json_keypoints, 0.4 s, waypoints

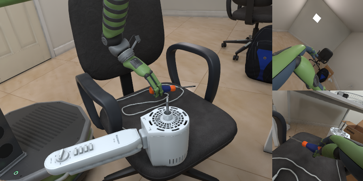R 218 -621 538, 23 -14 -96, -45 -89 2, 10, tips 28 58 143, 23 93 145, 6 74 145. L 533 -87 1014, 38 -88 -27, -92 -36 -12, 118, tips 15 27 141, 23 -110 144, 6 -110 144. Camera -432 -980 987, 72 47 -52, 50 -86 -10
{"right": {"points": [189.7, -604.8, 654.0, 224.3, -607.5, 538.1, 210.8, -634.6, 538.7], "thumb": [27.8, 58.4, 143.3], "index": [23.4, 93.1, 145.3], "middle": [6.1, 74.2, 145.1]}, "left": {"points": [486.9, 19.3, 1046.8, 468.8, -111.8, 1006.2, 596.4, -61.7, 1022.3], "thumb": [15.1, 27.5, 140.9], "index": [23.2, -110.2, 143.8], "middle": [6.1, -110.3, 143.7]}}

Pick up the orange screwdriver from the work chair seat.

{"right": {"points": [187.9, -599.8, 573.0, 223.2, -609.0, 458.2, 213.3, -627.7, 458.6], "thumb": [29.1, 85.8, 131.8], "index": [23.0, 70.6, 144.2], "middle": [6.3, 68.5, 143.7]}, "left": {"points": [486.9, 19.7, 1046.2, 469.0, -111.5, 1005.8, 596.6, -61.3, 1022.1]}}
